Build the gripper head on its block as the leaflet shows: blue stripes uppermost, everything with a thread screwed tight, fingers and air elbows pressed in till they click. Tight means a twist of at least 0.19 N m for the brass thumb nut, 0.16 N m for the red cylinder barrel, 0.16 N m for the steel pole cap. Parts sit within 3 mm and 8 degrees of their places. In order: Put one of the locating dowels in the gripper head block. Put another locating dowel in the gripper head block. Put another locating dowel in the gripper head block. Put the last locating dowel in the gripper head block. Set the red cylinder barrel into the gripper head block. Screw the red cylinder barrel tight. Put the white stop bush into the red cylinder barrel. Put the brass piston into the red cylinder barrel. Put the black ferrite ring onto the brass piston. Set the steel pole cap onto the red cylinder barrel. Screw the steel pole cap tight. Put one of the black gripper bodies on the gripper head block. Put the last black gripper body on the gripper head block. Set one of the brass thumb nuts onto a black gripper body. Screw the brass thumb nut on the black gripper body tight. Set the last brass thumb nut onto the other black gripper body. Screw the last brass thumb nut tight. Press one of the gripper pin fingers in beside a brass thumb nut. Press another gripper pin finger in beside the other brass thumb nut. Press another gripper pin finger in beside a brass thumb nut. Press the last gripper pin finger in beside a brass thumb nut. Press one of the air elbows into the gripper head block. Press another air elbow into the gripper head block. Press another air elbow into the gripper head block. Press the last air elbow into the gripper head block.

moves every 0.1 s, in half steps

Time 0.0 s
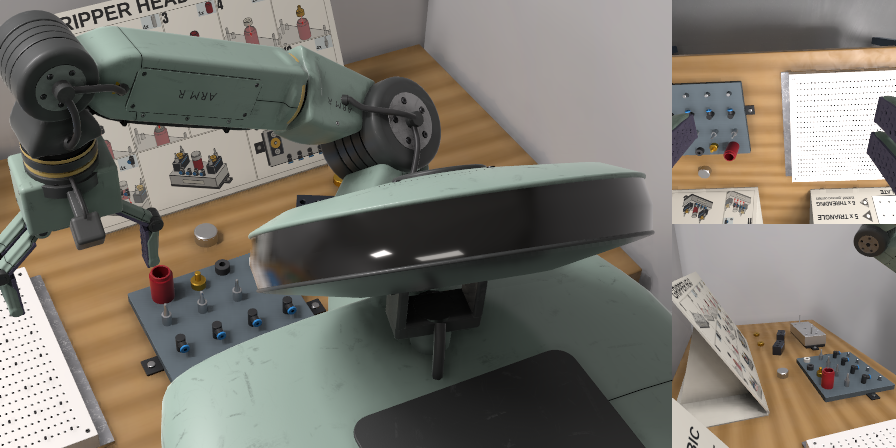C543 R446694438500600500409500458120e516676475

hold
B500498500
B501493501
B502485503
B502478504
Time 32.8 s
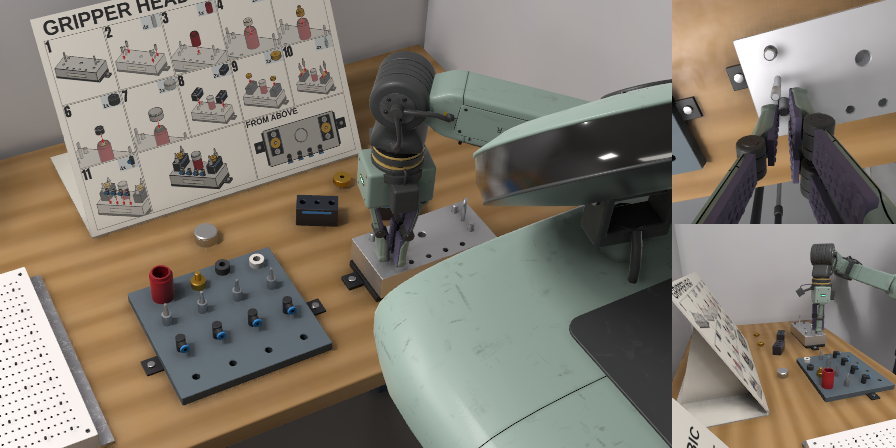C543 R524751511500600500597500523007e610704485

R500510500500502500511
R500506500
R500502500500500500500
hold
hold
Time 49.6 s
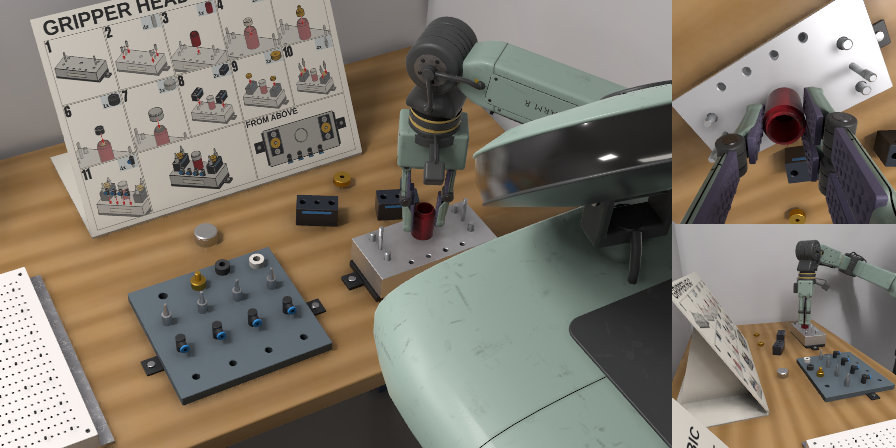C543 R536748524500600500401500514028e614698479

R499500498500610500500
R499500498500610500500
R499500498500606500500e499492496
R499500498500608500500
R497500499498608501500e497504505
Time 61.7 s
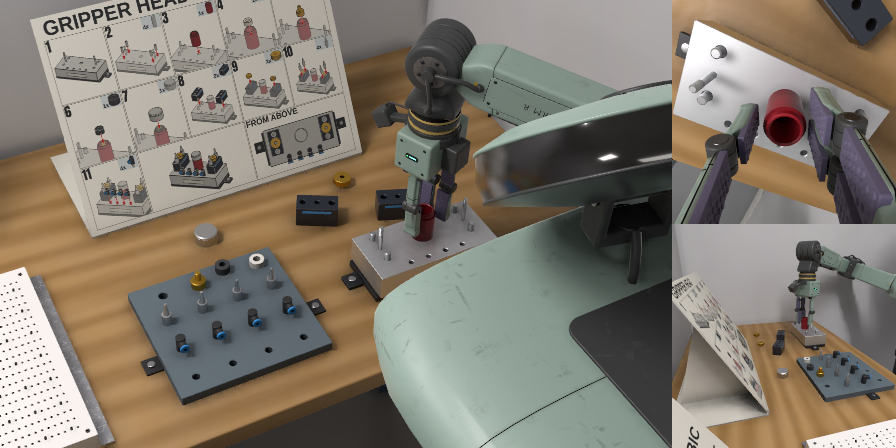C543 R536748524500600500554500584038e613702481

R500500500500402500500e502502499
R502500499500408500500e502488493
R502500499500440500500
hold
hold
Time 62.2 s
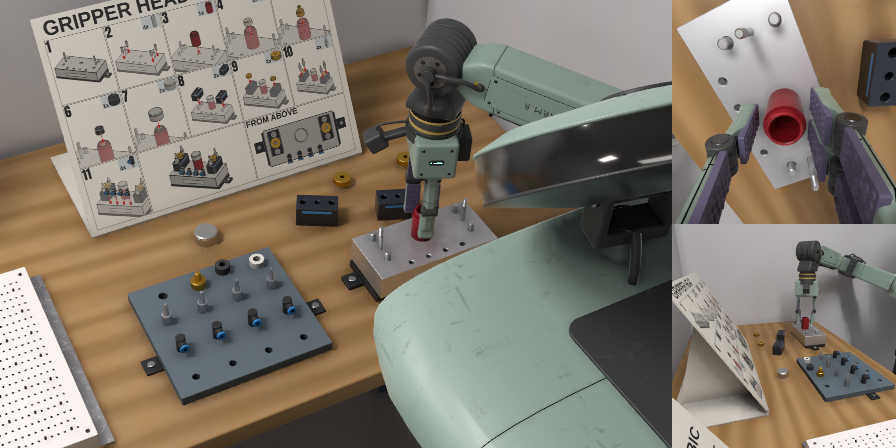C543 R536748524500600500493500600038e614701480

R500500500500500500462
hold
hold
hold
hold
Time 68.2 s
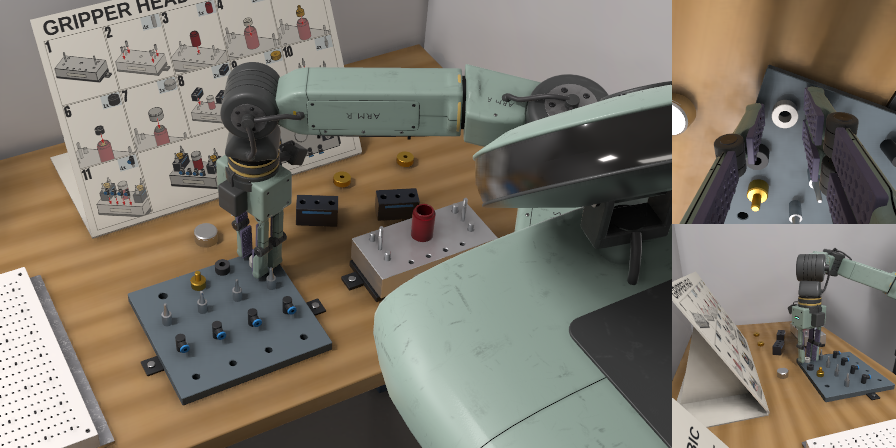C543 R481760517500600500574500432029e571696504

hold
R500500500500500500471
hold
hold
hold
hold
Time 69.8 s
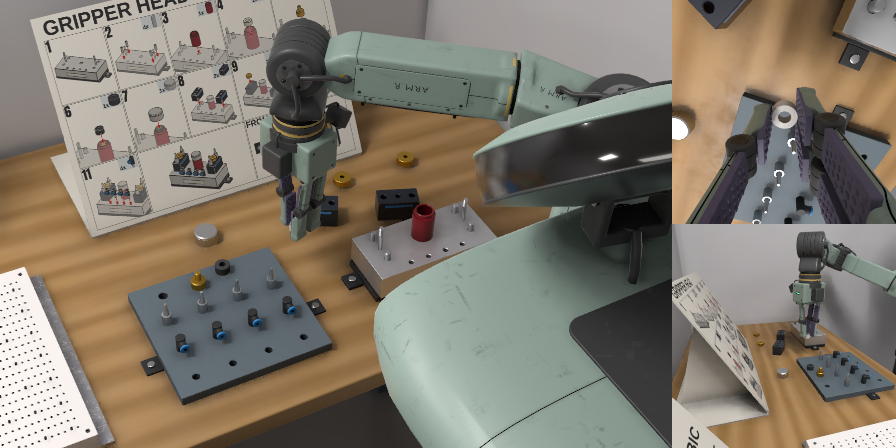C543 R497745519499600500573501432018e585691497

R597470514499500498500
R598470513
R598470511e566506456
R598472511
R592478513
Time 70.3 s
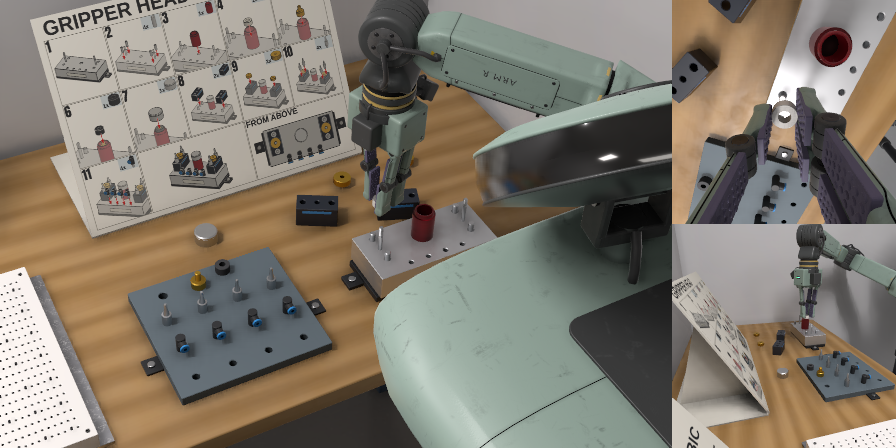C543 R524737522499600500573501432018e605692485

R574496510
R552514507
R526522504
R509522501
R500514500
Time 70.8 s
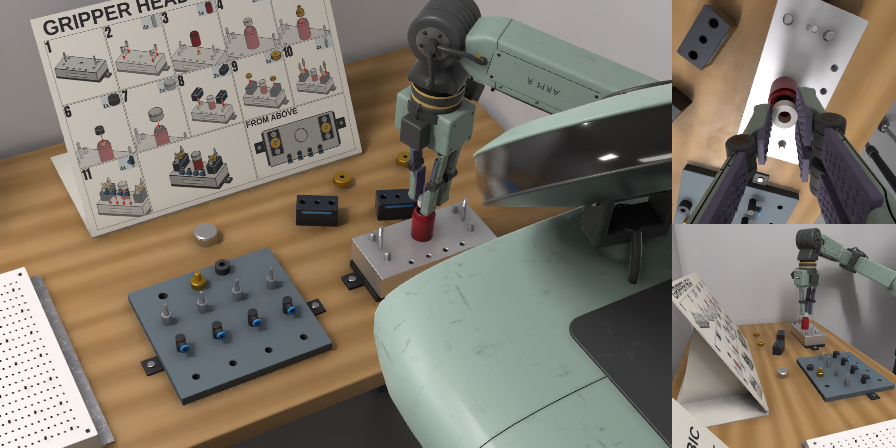C543 R536739524500600500574500432018e612694479

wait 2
R500500500
hold
R500502500
R500504500
R500506500
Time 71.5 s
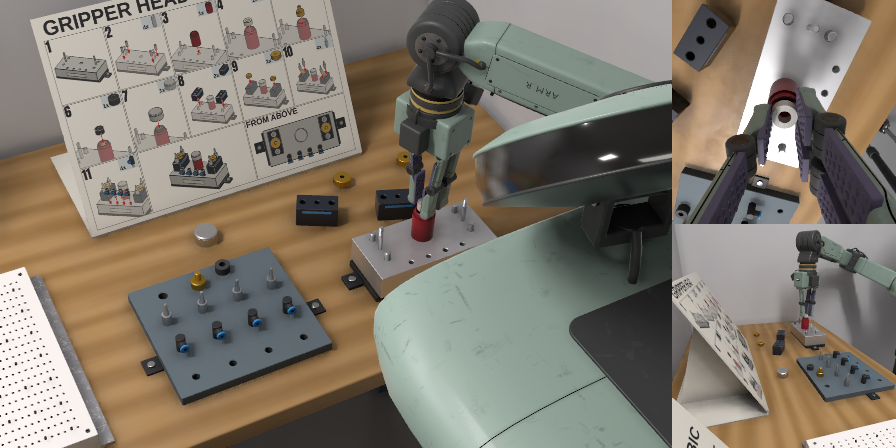C543 R536740524500600500573500432018e612695479

R500508500
R500508500
R500508500500500500510
hold
hold
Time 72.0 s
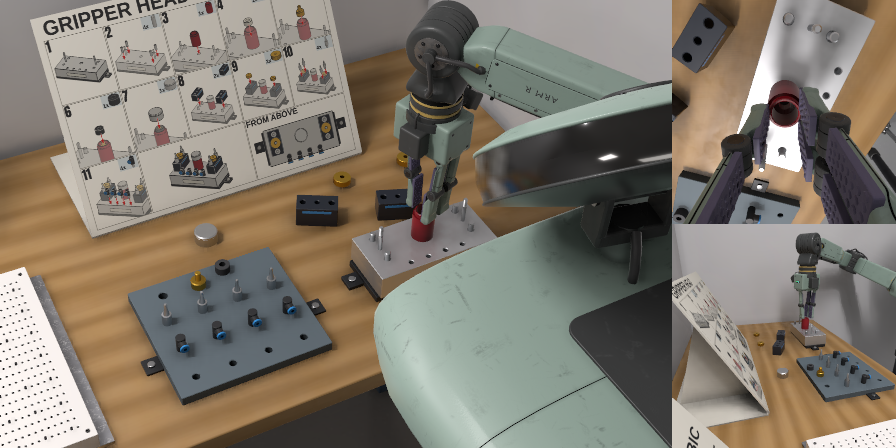C543 R536742524500600500573500432026e613696479

hold
hold
hold
R496484499
R484470495500498500500
R450476486500490500500
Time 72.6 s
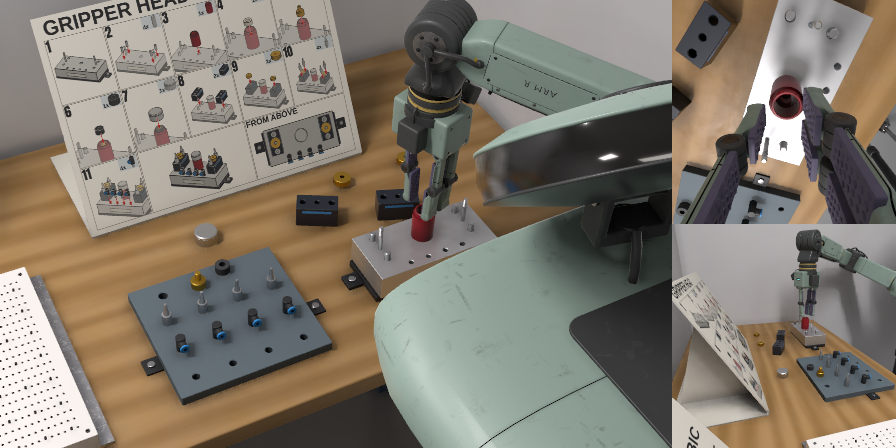C543 R534739524500600500574500433028e611694480

R416494480500484500492
R400508475500480500500
R399512473500478500500e435500552
R399514471500474500500
R397516472500474500500
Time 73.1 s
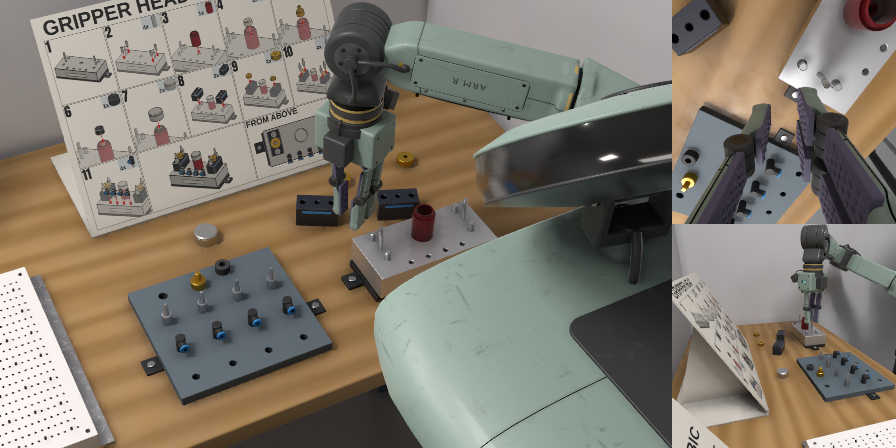C543 R509740517501600500585499448020e595692492

R395516474501474502500
R397514474501474502500
R399516473501474502500
R400516475501474502500
R399516473501474502500e407514529
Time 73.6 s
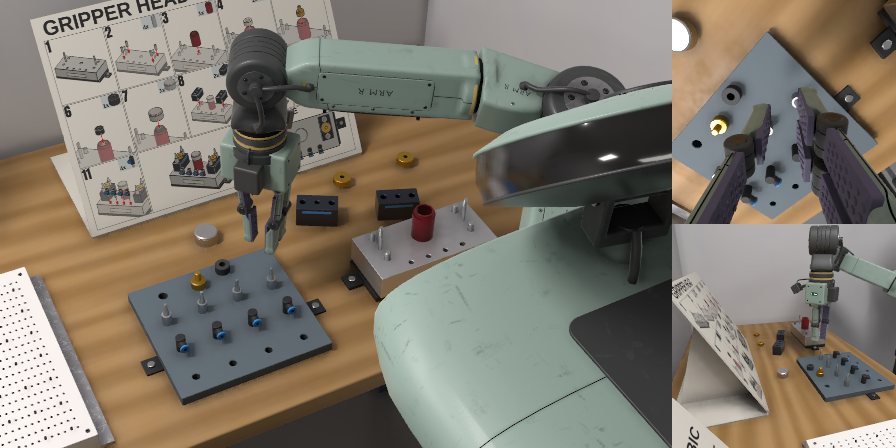C543 R481744509500600500596500471020e571692503

R404518474501478502500
R420526479501482502500
R441532485500486500500
R470530493501492502500
R491524499
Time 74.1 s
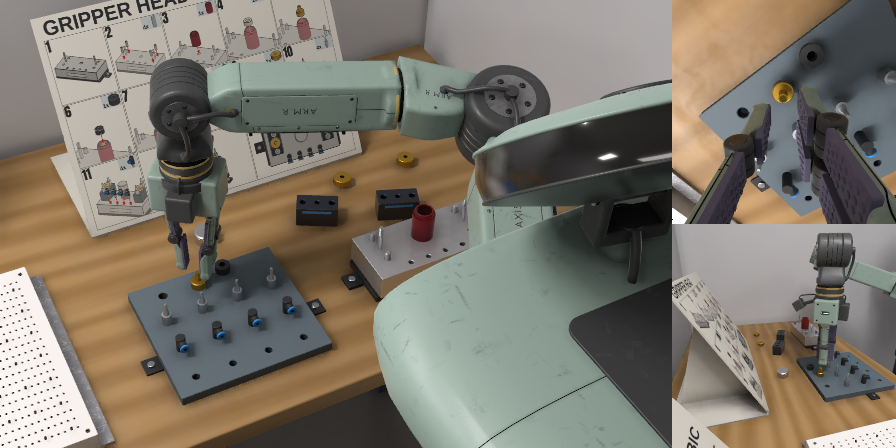C543 R463751504501600500599499486020e553696506

R500514500
R501504502500500500500
hold
hold
R502510499
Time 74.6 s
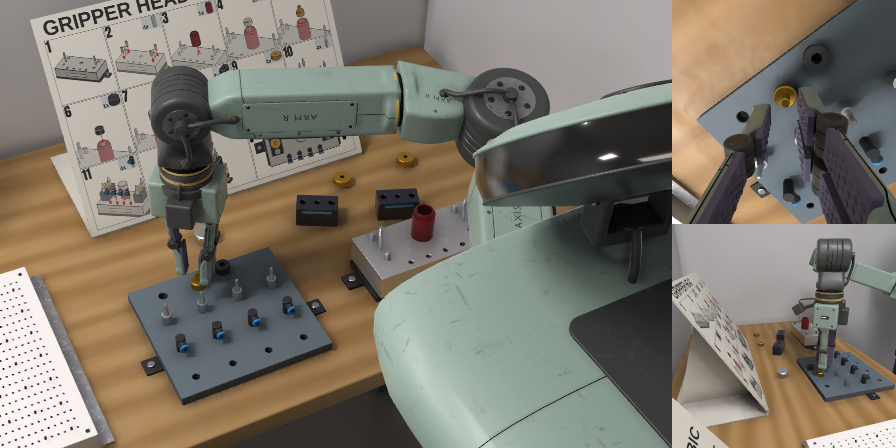C543 R463753504500600500599500486020e553696507

R502518499
R502520499
R500516500
hold
hold
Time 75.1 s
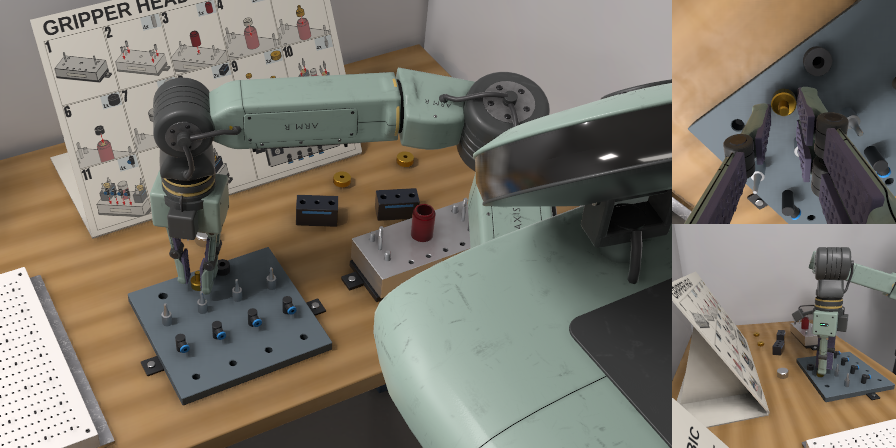C543 R463757504500600500599500486020e553698507

R500500500500500500480
hold
hold
hold
hold
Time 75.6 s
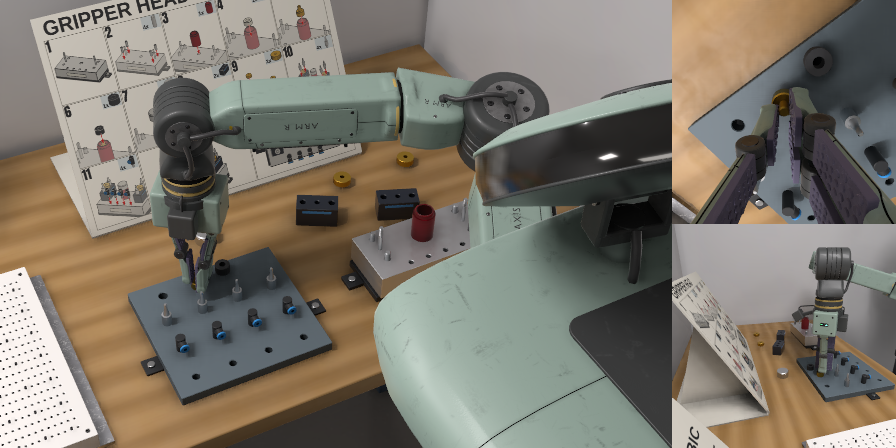C543 R463757504500600500599500486007e553698507

hold
hold
hold
R502480499
R509458501
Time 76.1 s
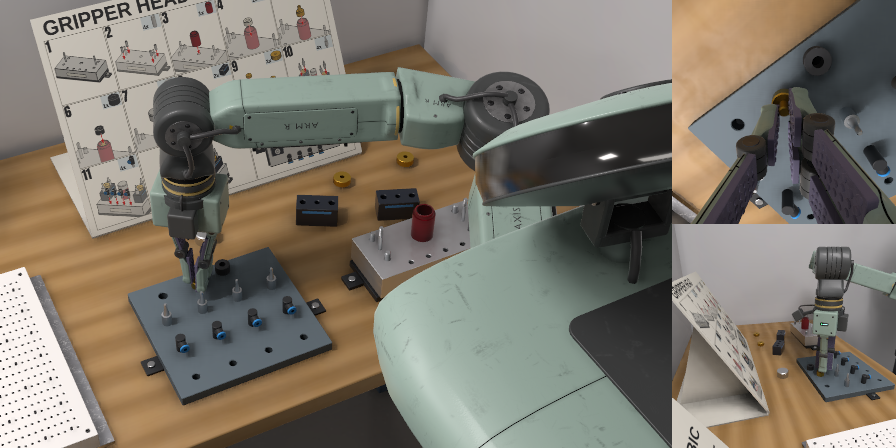C543 R463756504500600500599500486006e553698507

R538450509
R573454519
R596460524
R602468525e596500478
R604474524
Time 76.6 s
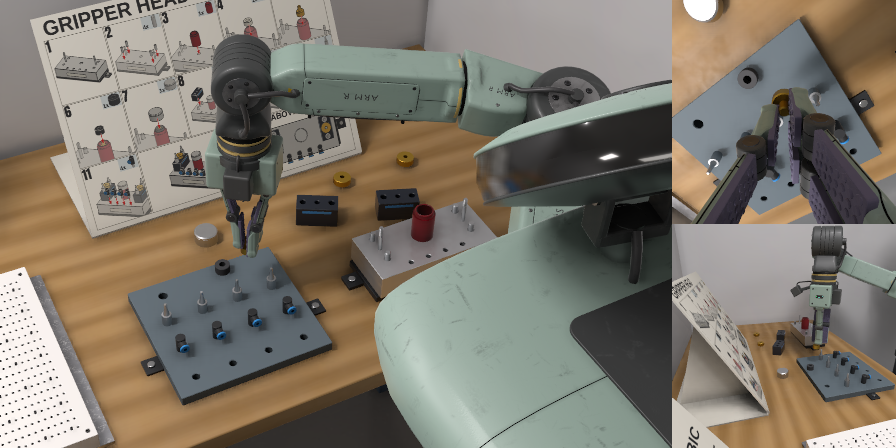C543 R482744509499600501599501486006e572693503

R605476526
R606474525
R604476524
R603476526
R605474528
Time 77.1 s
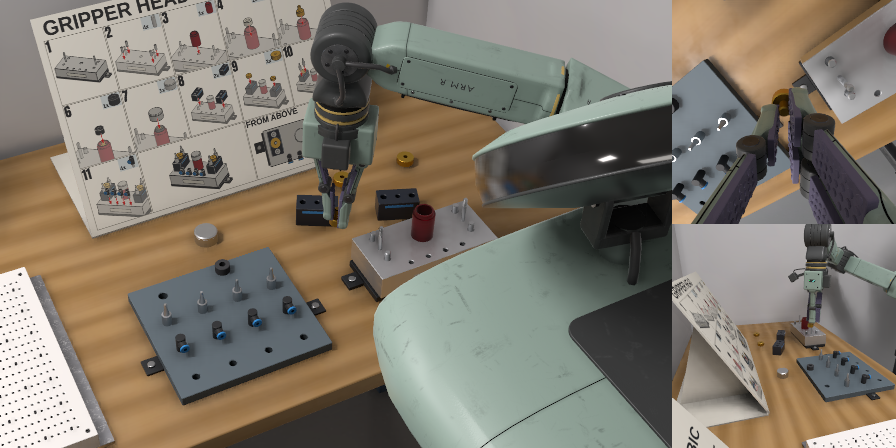C543 R510737516499600500599501486006e596694493

R602476525
R602480525e564488442
R584492522e551486448
R566506517
R538518509
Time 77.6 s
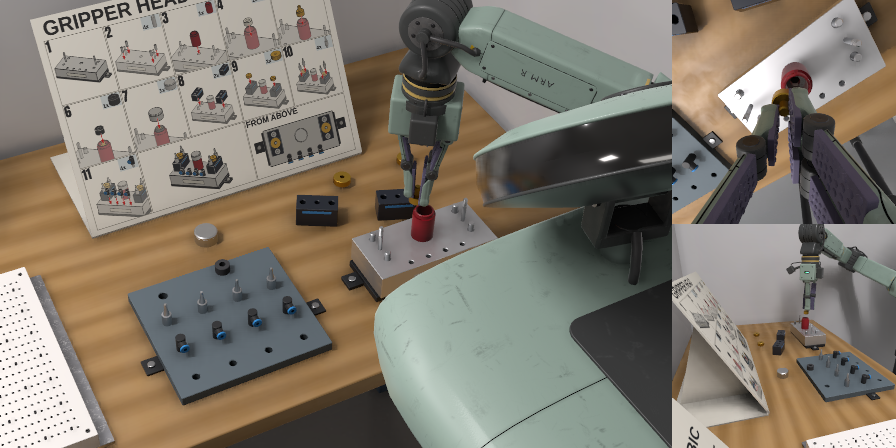C543 R534734522500600500599500486006e611694480

R513522502
R500514500
R498506501
hold
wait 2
R500502500
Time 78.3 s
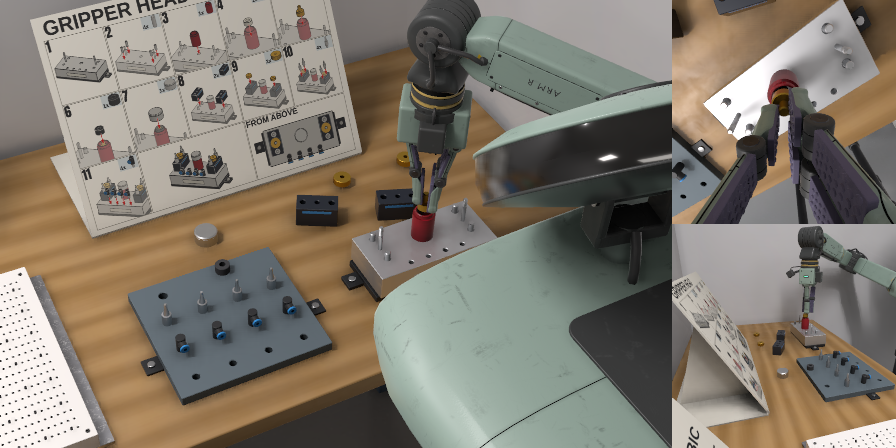C543 R536737523500600500599500486006e612696479

hold
R503506501
R502508499
R500510500
R500510500
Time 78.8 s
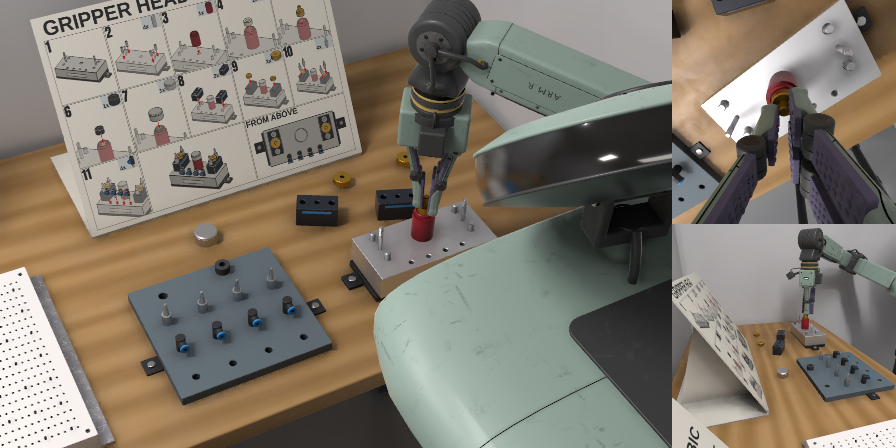C543 R536739523500600500599500486006e613696479

R500512500
R500510500
R500510500
R500510500500500500511
hold
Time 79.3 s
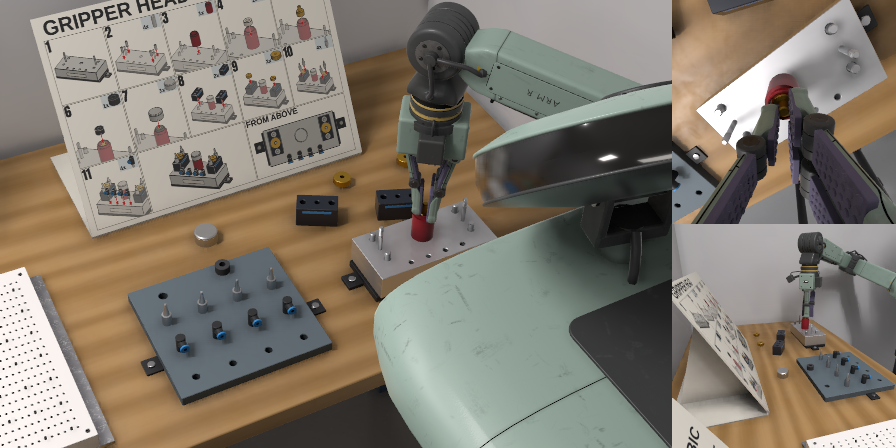C543 R536742523500600500599500486007e613698480

R500502500
hold
hold
hold
R498480501
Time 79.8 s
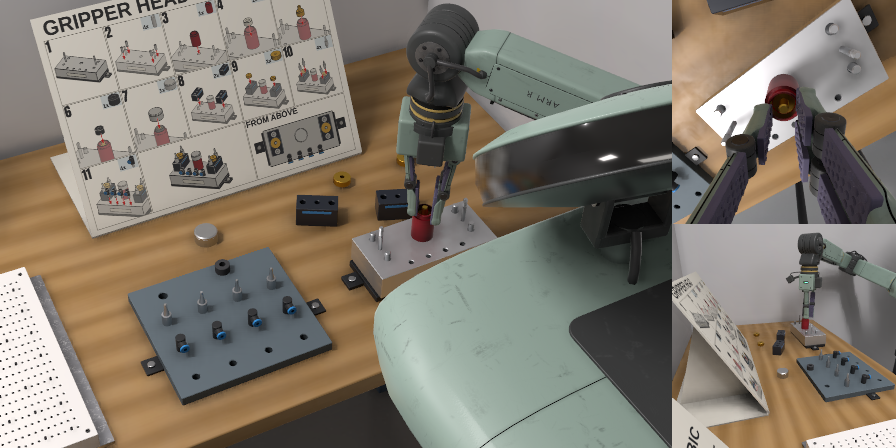C543 R536742523500600500599500486018e613698480

R489462499
R452470494
R412494488500500500511
R393514486
R390522484
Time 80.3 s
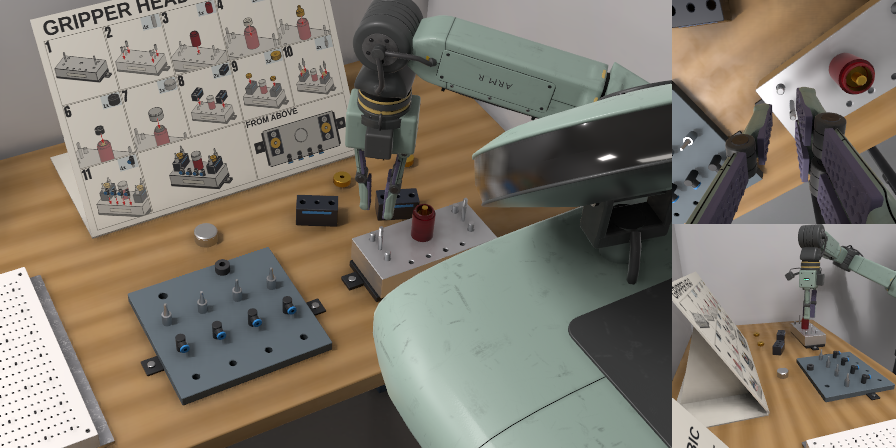C543 R517739520500600500599500486018e602692487

R390526484
R393526486
R390526484e413506548
R393526486e411508543
R393528486
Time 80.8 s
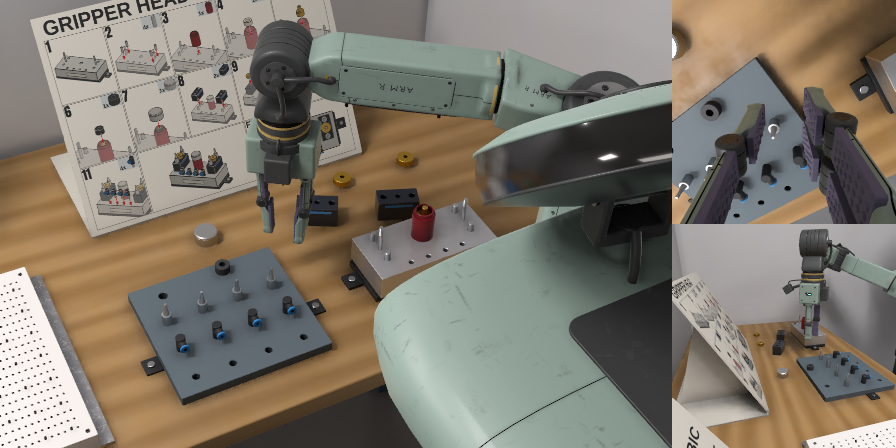C543 R488746516501600500599499486029e579692500

R395530487
R413534490
R434536491
R463534495
R489528499
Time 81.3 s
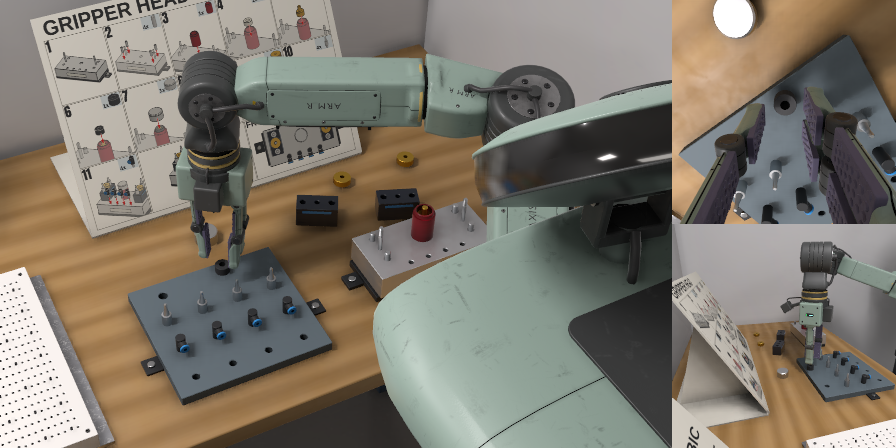C543 R470755513501600500599499486029e560694506

R502518499
R502506499
hold
hold
R501508502
R501514502
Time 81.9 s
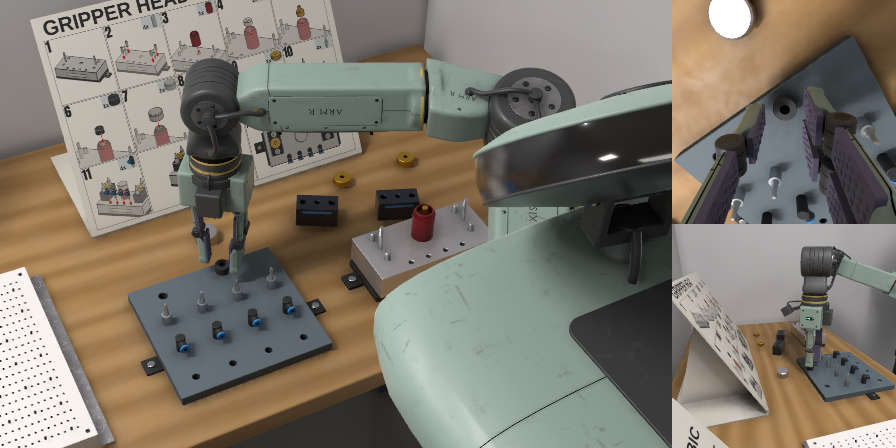C543 R470757513500600500599500486029e560696506

R500516500
R500512500
R500506500
hold
R500500500500500500471
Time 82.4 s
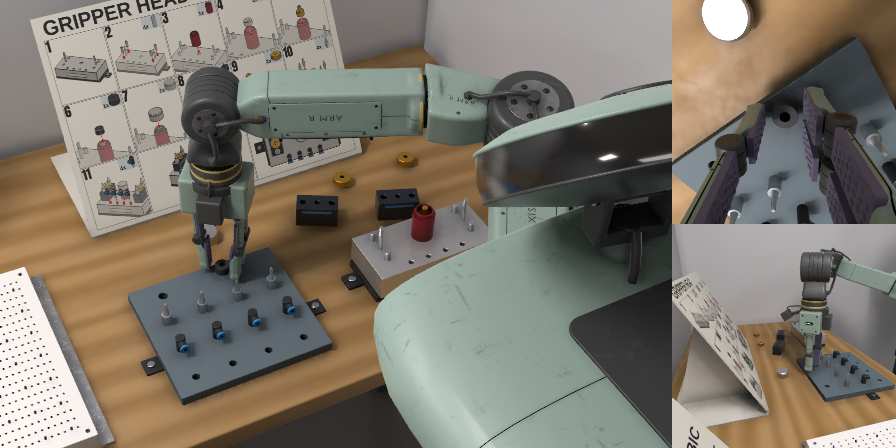C543 R470759513500600500599500486029e560697506

hold
hold
hold
hold
hold
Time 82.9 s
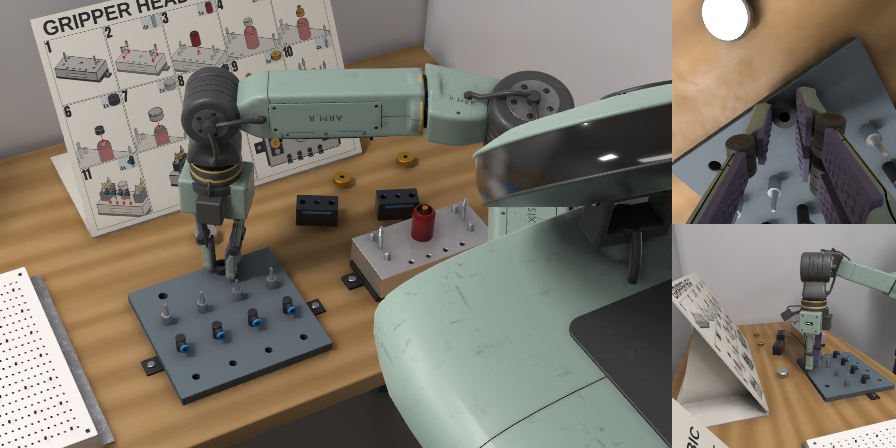C543 R470759513500600500599500486018e560697506

hold
hold
R500482500
R504464501
R531450505
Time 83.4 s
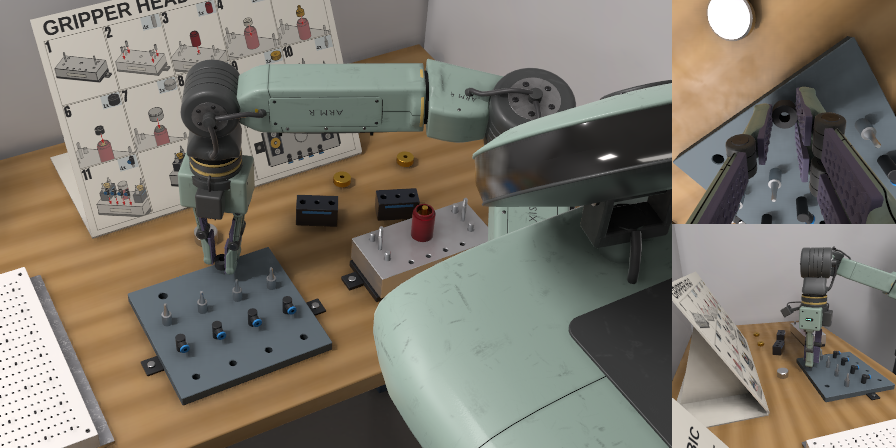C543 R470756513500600500599500486017e560695506

R562448510
R584456513
R595464514e585496476
R597470516
R595474516
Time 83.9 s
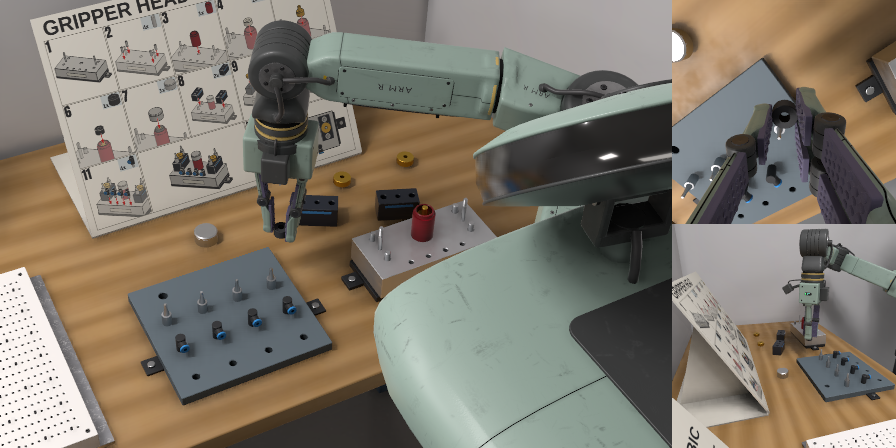C543 R492744517499600501599501486017e581692499

R595474516
R597472516
R595474514
R597474516
R593474515
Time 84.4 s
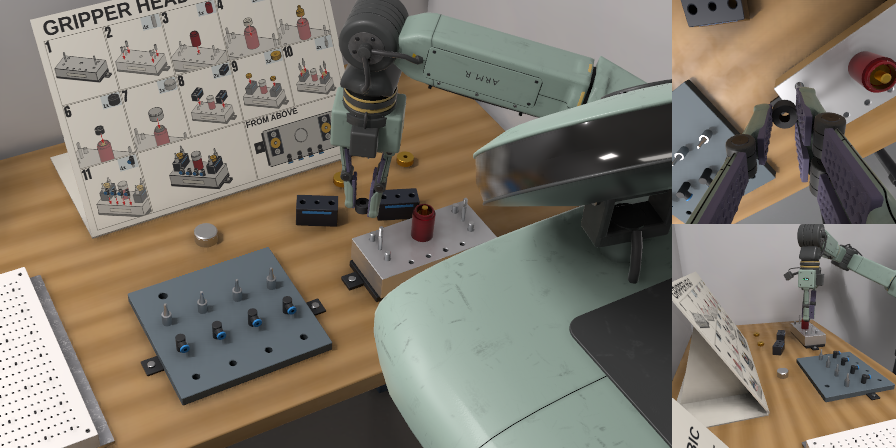C543 R518737521499600500599501486017e601692488

R590478514
R577494511
R555508510
R532518507e518520490
R511520501
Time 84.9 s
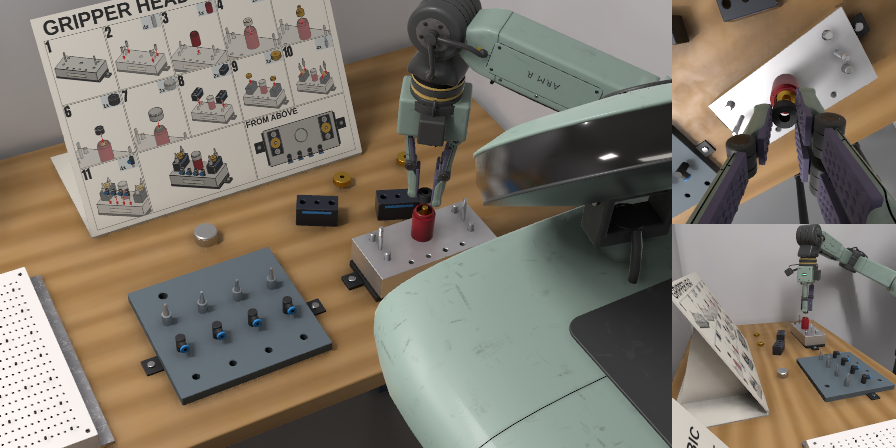C543 R536736524500600500599500486017e612695480

R500514500
hold
hold
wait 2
R500502500
R500506500
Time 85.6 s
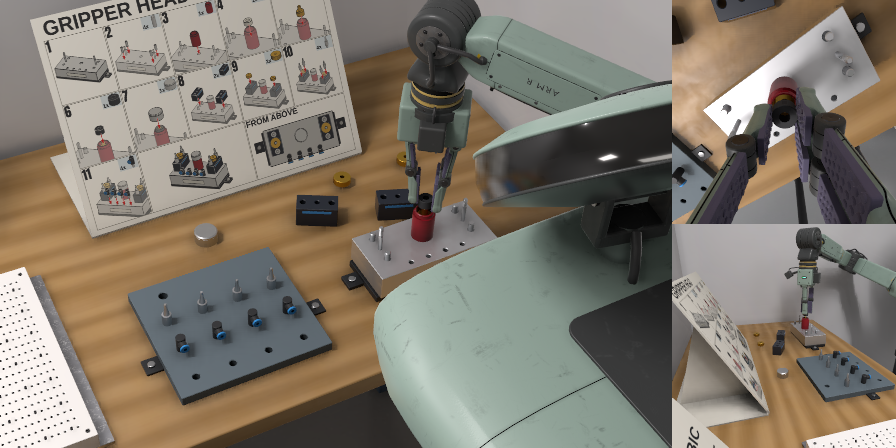C543 R536738524500600500599500486017e612696480

R500508500
R500510500
R500510500
R500510500
R500510500
